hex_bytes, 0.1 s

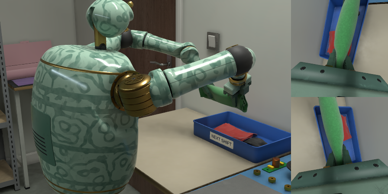R 362 483 1550, 13 86 49, 77 -40 51, 18. L 282 484 1673, 50 86 -7, -76 41 -50, 20. Base. Camera 1491, -1 28 96, 100 2 0

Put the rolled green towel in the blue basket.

7A48BA8D076E8067D6E9E7C97458E288080983CE83800800800
